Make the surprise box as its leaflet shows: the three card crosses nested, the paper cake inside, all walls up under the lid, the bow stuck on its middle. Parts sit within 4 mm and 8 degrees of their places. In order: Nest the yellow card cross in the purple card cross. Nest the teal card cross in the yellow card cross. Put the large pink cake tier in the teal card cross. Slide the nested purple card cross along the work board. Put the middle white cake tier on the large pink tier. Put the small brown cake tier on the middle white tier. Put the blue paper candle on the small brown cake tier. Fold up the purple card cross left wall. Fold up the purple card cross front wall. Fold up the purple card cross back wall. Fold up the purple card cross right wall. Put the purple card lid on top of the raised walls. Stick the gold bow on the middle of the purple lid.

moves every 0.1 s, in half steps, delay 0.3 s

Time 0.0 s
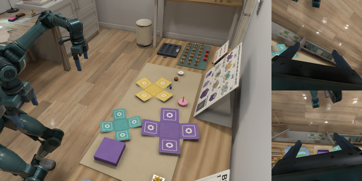C541 R386651391501600500509500600110e341608331 L420656487500600500510500599110e368613541

hold
E501511
E505535
E509565
E512584
E511581
E507556
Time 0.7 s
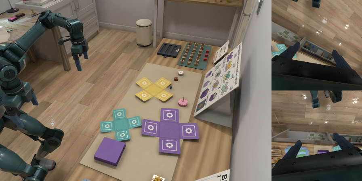C541 R386651391501600500509500600110e341608331 L420656487500600500510500599110e368613541

hold
hold
hold
hold
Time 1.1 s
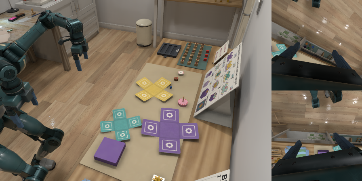C541 R386651391501600500509500600110e341608331 L420656487500600500510500599110e368613541

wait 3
B504502498
B511506495
B519512491
B527517487
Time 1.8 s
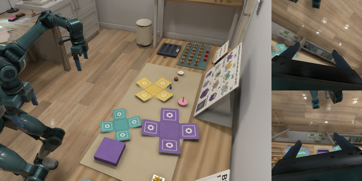C541 R386651391501600500509500600110e341608331 L420656487500600500510500599110e368613541

B535520484
B541524481
B547527478
B552530475
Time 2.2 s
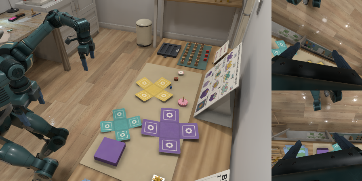C541 R394651393501600500512500599110e346608334 L431656488500600500513500599110e379613543

B555532474
B558533473
B560534472
B559534472
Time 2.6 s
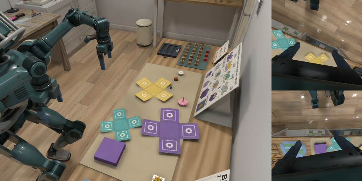C541 R413651396501600500519500598110e359608340 L456656488500600500520500598110e406613546

B558533473
B556532474
B553530475
B548528477
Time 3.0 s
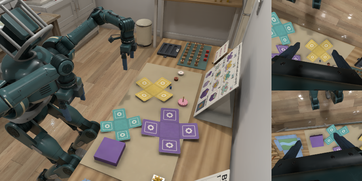C541 R436651398501600500527500596110e378608347 L487656487500600500528500596110e442613549

B542525480
B537521483
B530517486
B521512490
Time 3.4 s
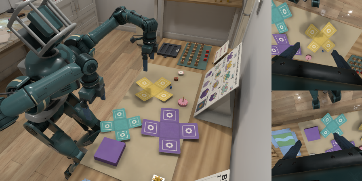C541 R456651398501600499534500594110e395608352 L513656483500600500535500594110e474613548

B513508493
hold
hold
hold
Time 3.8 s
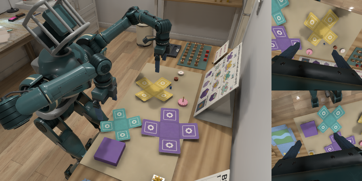C541 R466651398501600499538500593110e405608354 L527656480500600500539500592110e492613546

hold
hold
hold
hold
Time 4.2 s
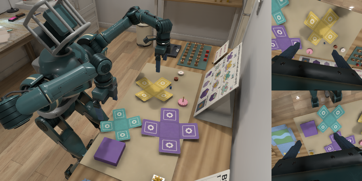C541 R466651398501600499538500592110e406608354 L527656480500600500539500592110e494613546

L504498500500498496500
L508496499502498490500
L513494499503496486500
L516492497503494481500
L523488497503494475500
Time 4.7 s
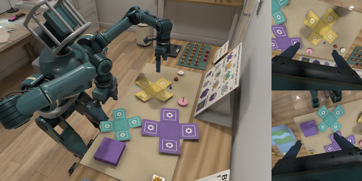C541 R466651398501600499538500592110e406608354 L528656480501600500539500592110e494612546

L526482494501494471500
L529476492501492467500
L531470491501492461500
L534462488497492458500
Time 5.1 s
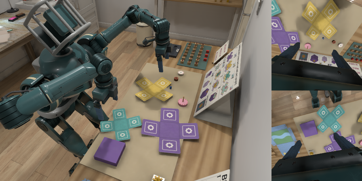C541 R466651398501600499538500592110e406608354 L532654479515599502535493594110e493610546

L534452483495494452500
L533444480494496448500
L530434472490500446500
L527428465486504445500
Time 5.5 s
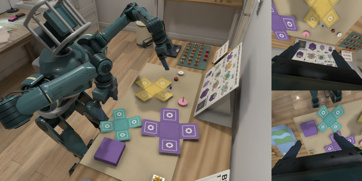C541 R466651398501600499538500592110e406608354 L539648477542591504526484595110e491607546

L524426459481512445500
L519426453479520446500e486492514
L510430446478530448500e488496518
L498434438479538450500e495506524
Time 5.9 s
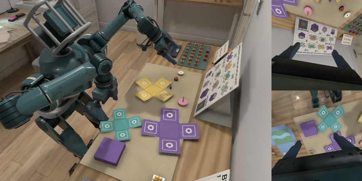C541 R466651398501600499538500592110e406608354 L545634471574567498518483597110e488603545

L486444436483546455500e502518530
L480462437489554459500e507530536
L481488449497556467500
L486510467504556472500
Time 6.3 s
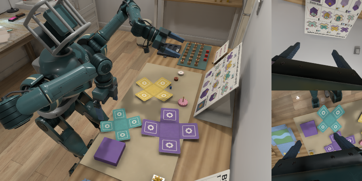C541 R466651398501600499538500592110e406608354 L547618459590532472533489594110e486603549

L484522478508554473500
L472524486510552468500
L452518483512554460500
L429508476517556452500
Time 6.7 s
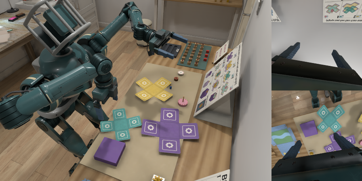C541 R466651398501600499538500592110e406608354 L543614448576509436564480574110e488611557

L408506471522558443500
L394516475525560440500
L392536485528560438500e496508510
L395554498531558439500e496508510
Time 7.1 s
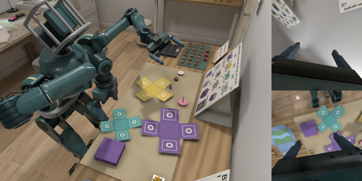C541 R466651398501600499538500592110e406608354 L533618444546498411578452541110e488622566

L404572514534556442500e496508510
L415582529537556443500e496508510
L429592543540552446500e497508508
L444598554542550450500e497506508
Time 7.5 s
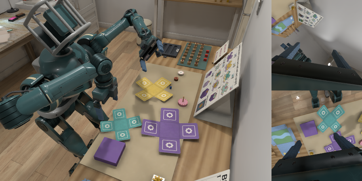C541 R466651398501600499538500592110e406608354 L510625441504506400555416497110e487624568

L460600565543548454500e497506508
L473598574543544458500e496506506
L487592582545540462500e496504506
L497582586545538464500e498504505
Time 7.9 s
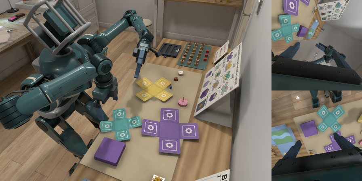C541 R466651398501600499538500592110e406608354 L494644450475539411508410458110e486626571

L507574588544536466500
L514564590544532471500
L519552587542526476500
L523542586541524479500
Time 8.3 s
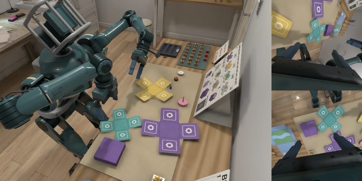C541 R466651398501600499538500592110e406608354 L491664467468573439467431435110e485627572

L525532581537520480500e499506503
L524524572534516483500e500508504
L522518567533514486500e500506504
L520510557528512488500
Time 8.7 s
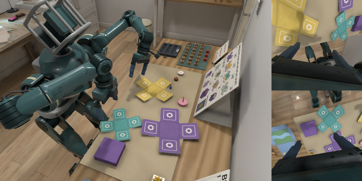C541 R466651398501600499538500592110e406608354 L495676487475593471441462429110e484627574

L516506549524510490500
L515502541520508491500
L512500534517506493500
L508500525511502495500
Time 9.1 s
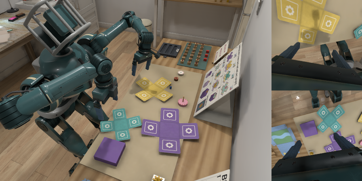C541 R466651398501600499538500592110e406608354 L500680501484599496430486430110e484629575

L504502516507502497500
hold
hold
hold
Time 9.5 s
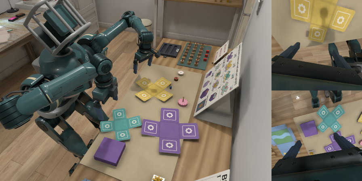C541 R466651398501600499538500592110e406608354 L502681509490599509427498432110e483629575

L500500500
R500500500500504500500 L500502500501500502496
R500500500500518500500 L500516500
R500500500500538500500 L500536500500500500491
